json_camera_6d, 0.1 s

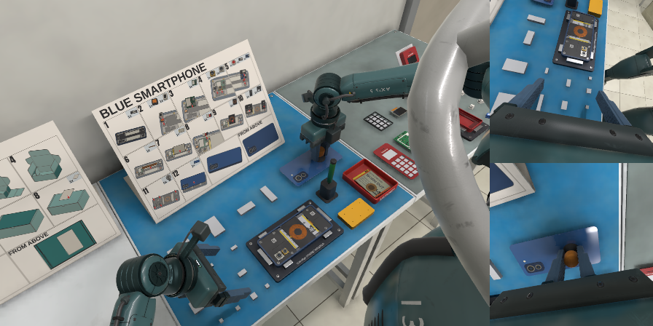R 200 -25 941, 7 66 75, 81 -47 35, 23. L -34 215 694, 57 20 79, 58 58 -57, 100. Base. Camera 1525, -7 -66 -75
{"right": {"position": [0.200, -0.025, 0.941], "rotation": [-0.584, -0.582, 0.566, 0.809, -0.475, 0.347], "gripper": 0.023}, "left": {"position": [-0.034, 0.215, 0.694], "rotation": [0.579, -0.785, -0.218, 0.578, 0.585, -0.569], "gripper": 0.100}, "base": [0.000, 0.000, 0.000]}

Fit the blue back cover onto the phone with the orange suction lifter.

{"right": {"position": [0.201, -0.026, 0.939], "rotation": [-0.584, -0.580, 0.567, 0.809, -0.475, 0.347], "gripper": 0.000}, "left": {"position": [-0.034, 0.214, 0.695], "rotation": [0.579, -0.786, -0.217, 0.578, 0.583, -0.570], "gripper": 0.100}, "base": [0.000, 0.000, 0.000]}
